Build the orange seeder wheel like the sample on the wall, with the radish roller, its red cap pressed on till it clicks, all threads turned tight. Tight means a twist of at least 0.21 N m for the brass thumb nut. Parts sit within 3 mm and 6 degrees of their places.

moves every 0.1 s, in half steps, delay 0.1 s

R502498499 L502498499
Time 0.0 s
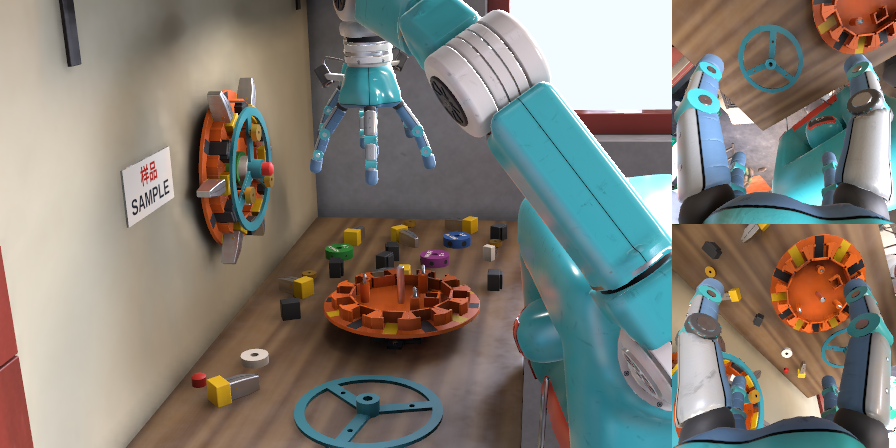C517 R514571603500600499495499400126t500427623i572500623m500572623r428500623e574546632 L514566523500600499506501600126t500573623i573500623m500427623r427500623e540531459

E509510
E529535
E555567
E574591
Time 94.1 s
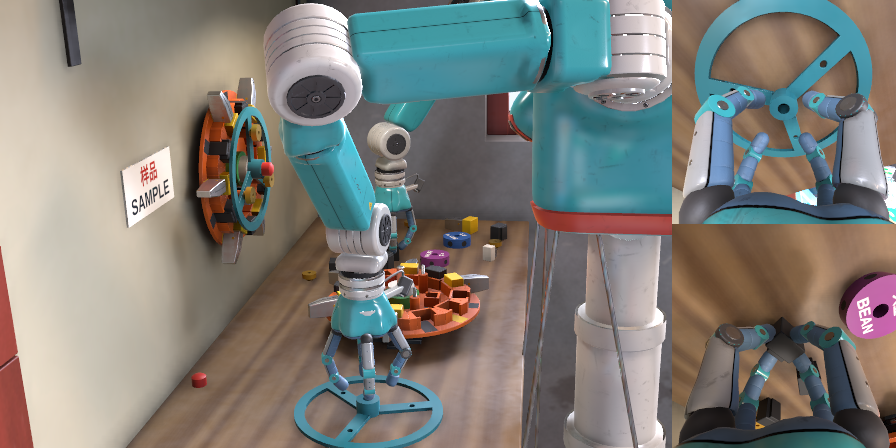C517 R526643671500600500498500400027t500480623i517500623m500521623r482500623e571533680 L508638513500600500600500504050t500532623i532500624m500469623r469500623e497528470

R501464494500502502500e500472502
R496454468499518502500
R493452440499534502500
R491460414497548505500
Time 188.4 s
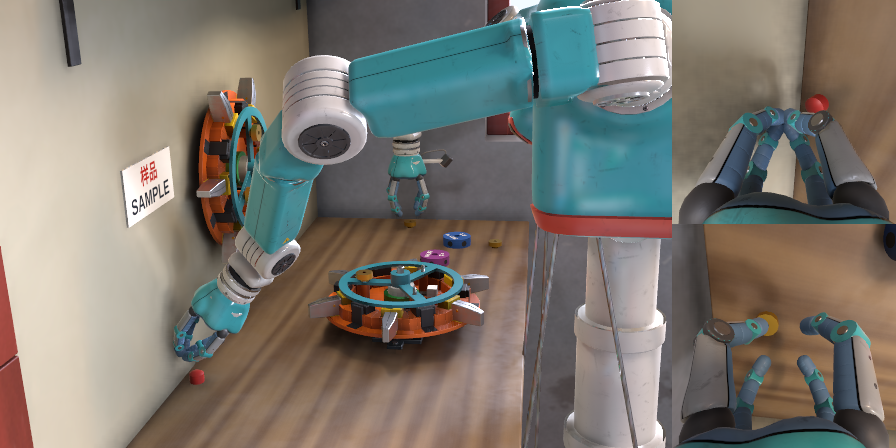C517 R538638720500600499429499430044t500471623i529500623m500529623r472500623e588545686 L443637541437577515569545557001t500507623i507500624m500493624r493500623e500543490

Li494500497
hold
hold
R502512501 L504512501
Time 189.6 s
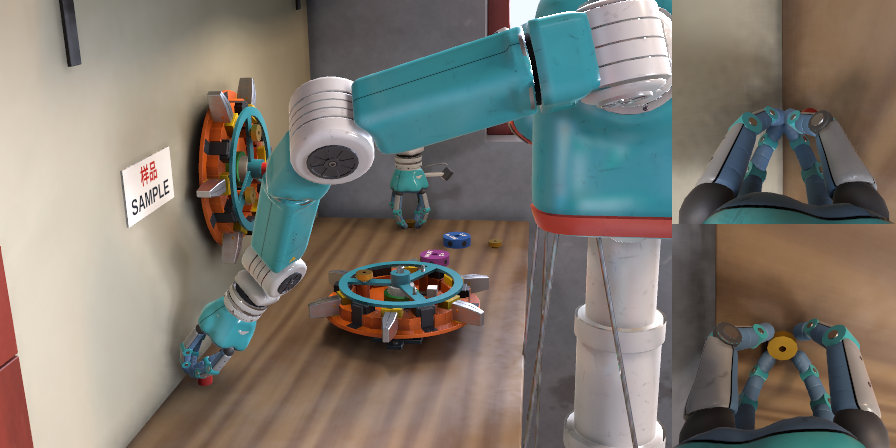C517 R540647724500600500432500426028t500479623i520500623m500520623r480500623e585554683 L445644541437577515569545557000t500507623i506500623m500493623r494500623e501549491

Rt500502501i499500500m500495500r501500500 L532496480t500490495m500513493
Rt500502499i495500498m500496498r504500498 L534496479t500491496i488500494m500511495r511500495
Rt500506497i489500495m500490495r511500495 L534496479t500490495i486500493m500513493r513500493
Rt500510495i483500492m500485492r516500492 L534496479t500492496i490500495m500510495r510500495
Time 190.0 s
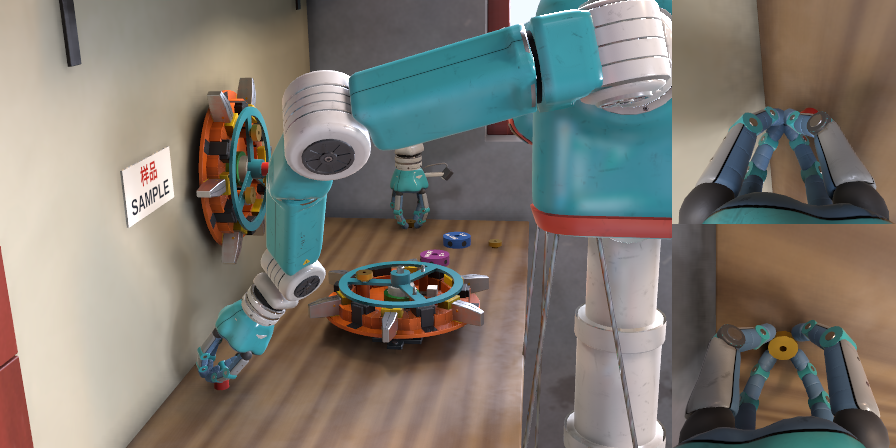C517 R540647724500600500432500426024t500480623i519500624m500518623r481500623e585554683 L452644537437576515568545557000t500506624i506500624m500493624r494500623e500547486

Rt500511495i483500491m500485492r517500492 L534498479t500492496
Rr516500492 L533498482t500490495i487500493m500512494r512500494
L527496485t500492496i489500494m500510495r510500495
Ri484500492 L517496492t500491496i488500494m500511494r511500494
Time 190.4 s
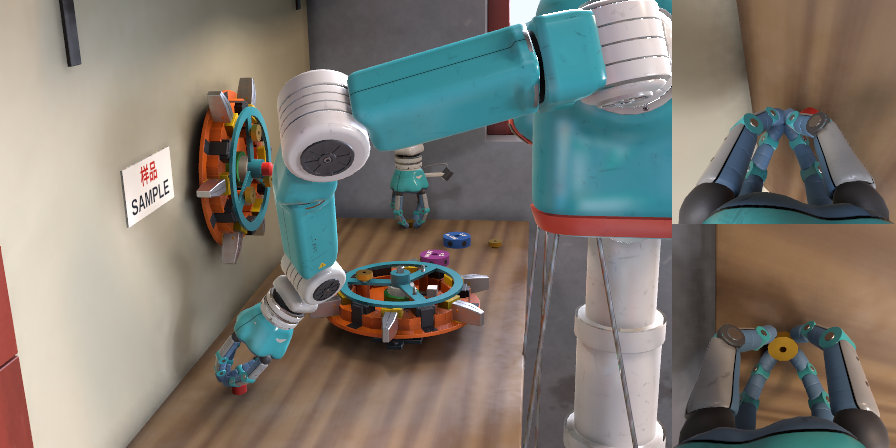C517 R540647724500600500432500426022t500481623i517500623m500516622r483500623e585554683 L459644533437576515568545557000t500506624i506500624m500493624r494500624e499546481

L505498497
Lt500490495i486500493m500513493r513500493
Lt500489494i485500491m500514492r514500492
R502494500 Lt500487492i482500489m500517490r517500490
R501478498 L502492500t500491495i487500493m500512494r512500494
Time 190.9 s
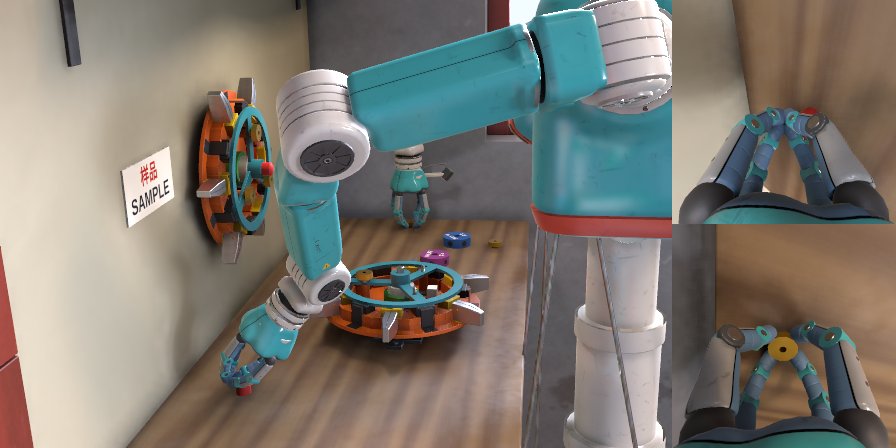C517 R540647724500600500432500426021t500481623i517500623m500516622r483500623e585554683 L460644532437576515568545557000t500506624i506500624m500493624r494500624e499546480

R500462490500494500500 L502488500t500492496i489500494m500510495r510500495
R501458461500472500500 Lt500491495i487500493m500512494r512500494
R500464424498450500500 Lt500489494i486500491m500514492r514500492
R498470400498438500500e531444517 Lt500488493i484500490m500515491r515500491
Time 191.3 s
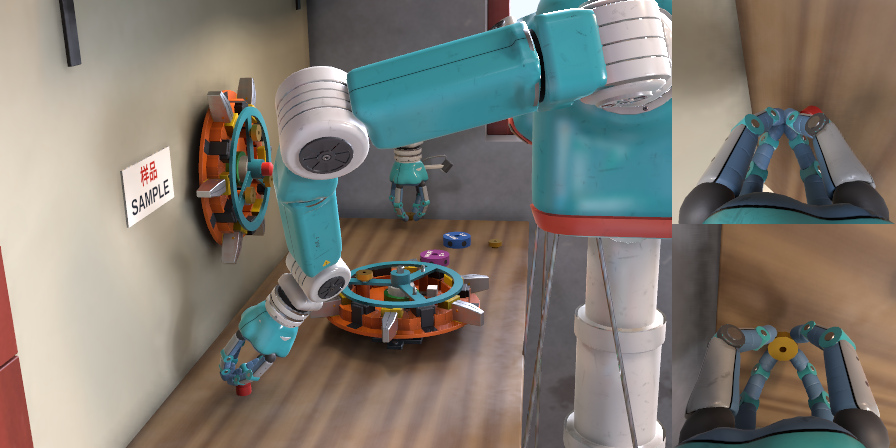C517 R539641720500600500439500421021t500481623i517500623m500516622r483500623e589547686 L460643532437576515568545557000t500507625i506500625m500493624r494500624e499545480

R497474389498430500500e521454511 L502494500t500487492i482500489m500517489r517500489
R497478387498428500500e510462506 L500482498t500486492i481500488m500518488r518500488
R497478387498428500500 L500468498500498498500t500486492m500518488r518500488
R499478387498428500500 L500468500499496488500t500495495i490500493m500509493r509500493
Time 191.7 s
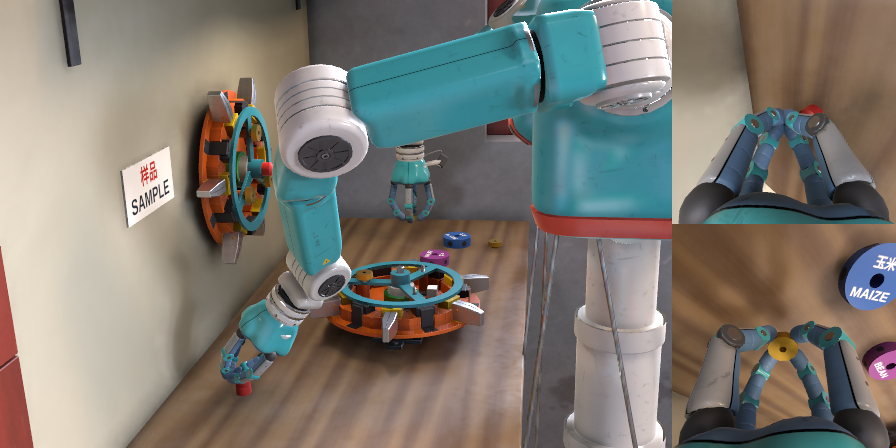C517 R538636698500600500485500401021t500481623i517500623m500516622r483500623e594536688 L460641532437576515569545557000t500506624i506500624m500494624r494500624e499544479

R499478387498428500500 L502476500499494478500t500510498i508500498m500492498r492500498
R497478387498428500500 L500484500500492473500t500520499i520500499m500480499r480500499
R497478387498428500500 L500492500500490473500t500517500i521500500m500480501r479500501e498468519
R497478389498428500500 L500498500499490471500t500512500m500485501r484500501
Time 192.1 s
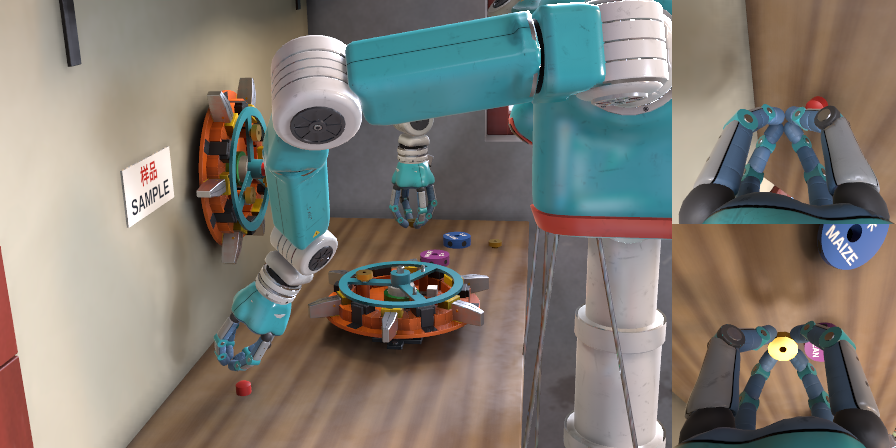C517 R538632674500600500538500408021t500481623i517500623m500516622r483500623e593533688 L460637532448584512572536560014t500515623i512500622m500487622r488500622e498536480

R497478389500428500500 L500498500497490472500t500505500i508500500e500492516
R497478389500428500500 L500498500497490472500i503500500m500498500r498500500e500504502
R497478389500428500500 L500498500497490472500i501500500
R499478389498430500500e438504476 L500500500497490472500i499500500
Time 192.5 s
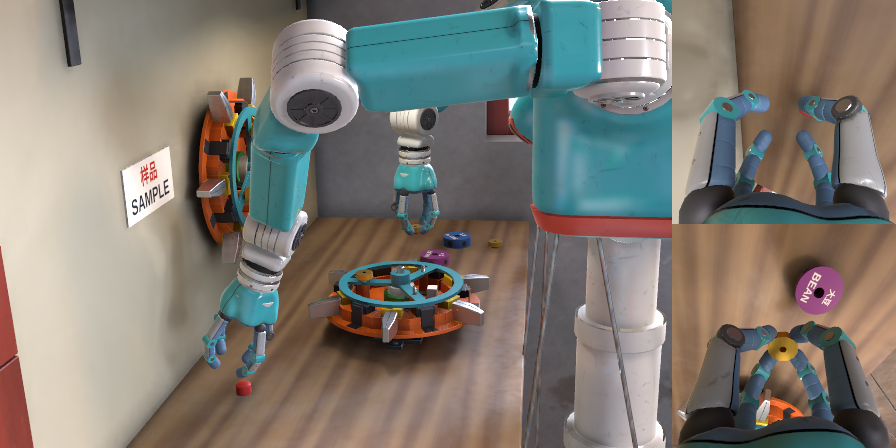C517 R537628650500600500581500441021t500481623i517500623m500516622r483500623e585534686 L460637532466594507573522565041t500527623i527500623m500473623r473500623e498534483

R498476391498430500500e430504468 L500500500497490472500
R498478391500428500500 L502500500497490472500
R497478389500428500500 L502500500495490472500
R498478391500430500500 L502504500494490477500
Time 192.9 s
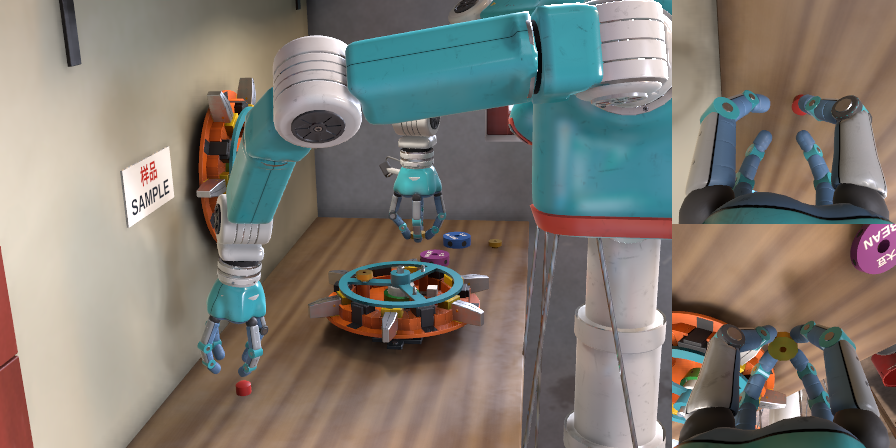C517 R536624626500600500600500491021t500481623i517500623m500516622r483500623e570536680 L460638532486599503571508570041t500527623i526500623m500473623r473500623e498538484

R498478393498430500500t500510494i484499492m500486493r516499492 L502506500496492483500
R499480397498432500500i484499492r516499492 L502504500
R499484405500440500500t500510495i484499492r516499492 L502500500500500498500
R499500436500460500500i484499492r516499492
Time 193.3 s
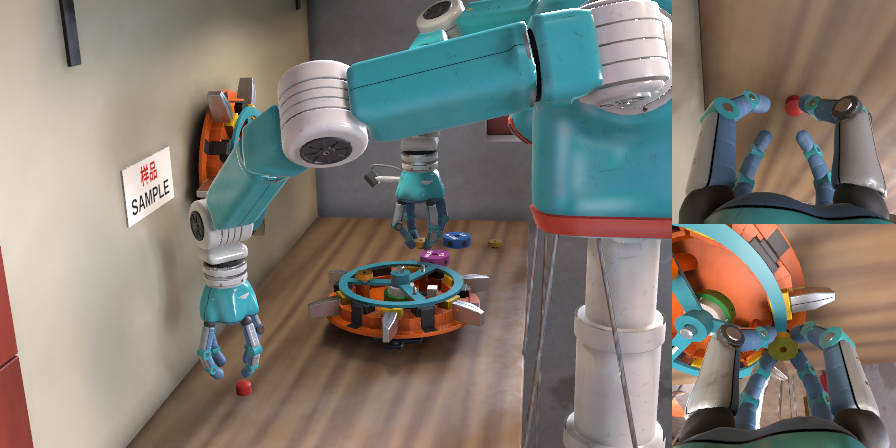C517 R535620603500600499590500543021t500482622i517500623m500517622r483500623e554538667 L461639532499600500567500574041t500527623i526500623m500473623r473500623e499544486

R501516469498480500500i484499492r516499492
R502516491498492500500i484499492r516499492 L502496500500500500500
Ri484499492r516499492
Ri484499492r516499492
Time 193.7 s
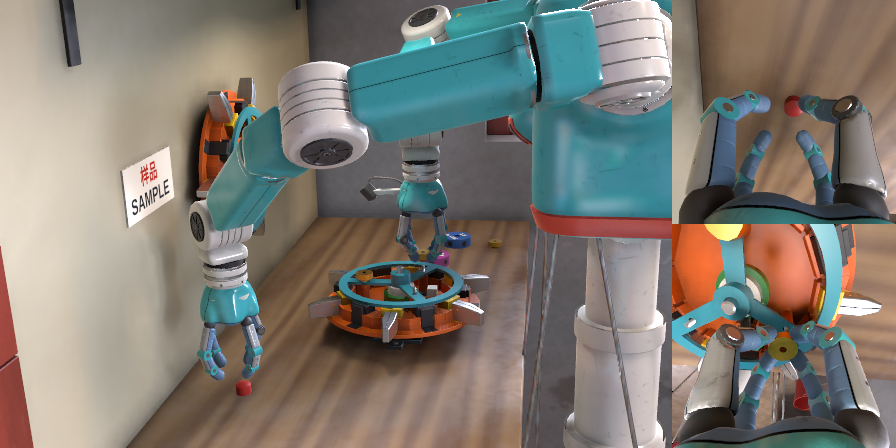C517 R534622594501600499580500560021t500482622i517500623m500517622r483500623e548540659 L461639532500600500568500574041t500527623i526500623m500473623r473500623e499544486

R502496500i484498492r516498492
Ri484498492r516498492
R501500504502500501500i484498492r516498492
R499502504i484498492r516498492
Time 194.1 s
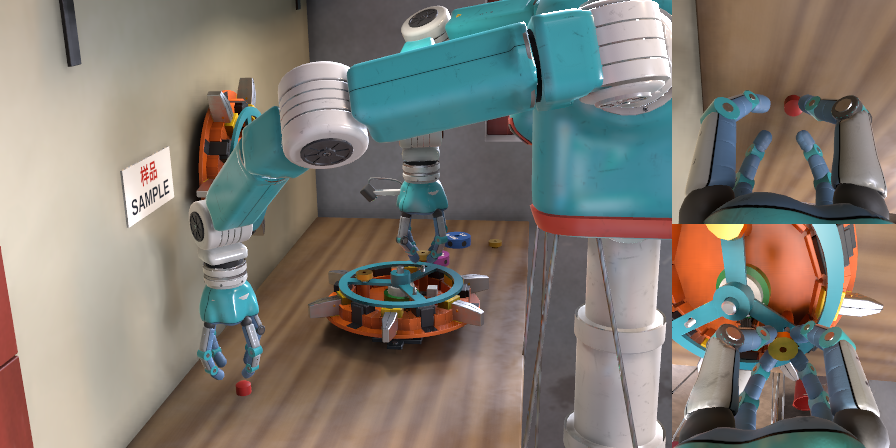C517 R534622594500600499580500560021t500482622i517500623m500517622r483500623e548540659 L461639532500600500568500574041t500527623i526500623m500473623r473500623e499544486

R499502502i484498492r516498492
R500504502i484498492r516498492
R502506501i484498492r516498492
R502506500i484498492r516498492
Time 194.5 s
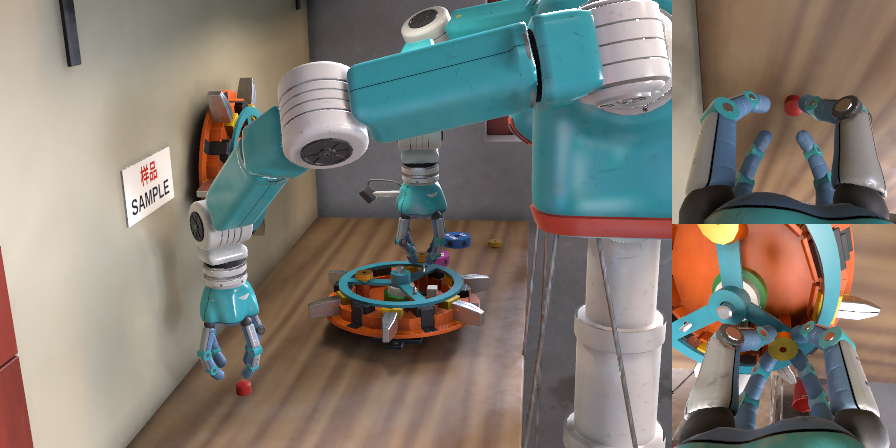C517 R534623594500600500580500560021t500482622i517500623m500517622r483500623e548541659 L461639532500600500568500574041t500527623i526500623m500473623r473500623e499544486

R502506500i484498492r516498492
R502504500i484498492r516498492
R502504500i484498492r515498492
Ri484498492r515498492
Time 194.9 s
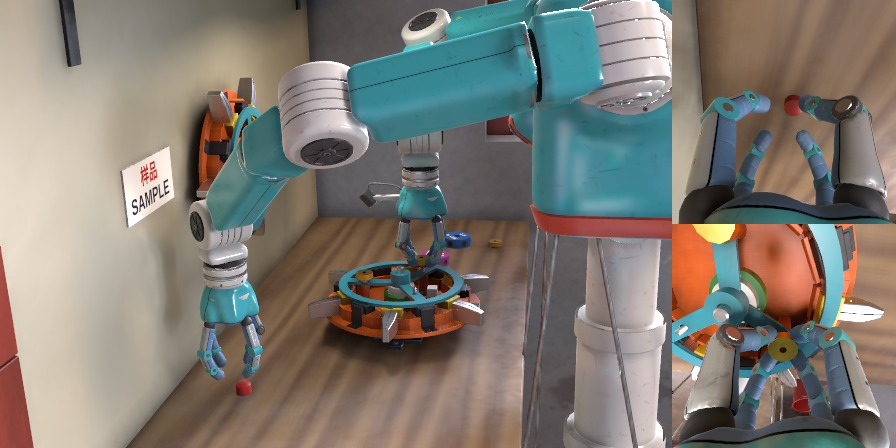C517 R534624594500600500580500560021t500482622i517500623m500516622r483500623e548542659 L461639531500600500568500574041t500527623i526500623m500473623r473500623e499544486

Ri484498492r515498492
Ri484498492r515498493
Ri484498492r515498493
R502506500i484498492r515498493
R501510498500508500500i484498492r515498493
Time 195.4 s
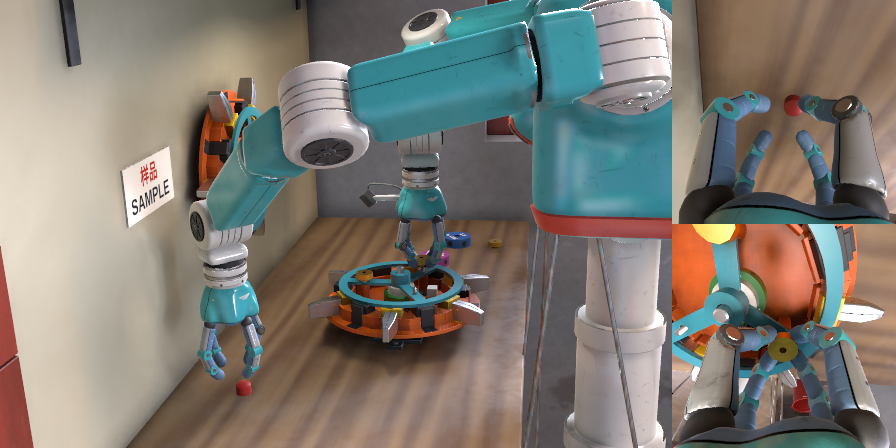C517 R534624594500600500580500560021t500482622i517500623m500516622r483500622e548542659 L461639532500600500568500574041t500527623i526500623m500473623r473500623e499544486

R501510498500548500500i484498492r515498493
R501510498500594500500i484498492r515498493
R501510498500616498500i484498492r515498493
R502510500500620498500i485498492m499487494r515498493
